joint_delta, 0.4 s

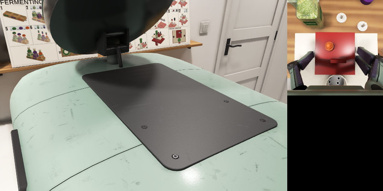R joints 92 102 -70 128 -82 81 40, 633 -151 108, 38 0 -92, 0 -100 0, 115. Torso joints 618. Base. Camera -259 182 632, 76 -47 -44, -51 -86 3

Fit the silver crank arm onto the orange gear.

R506526557482559534487500 B500500500
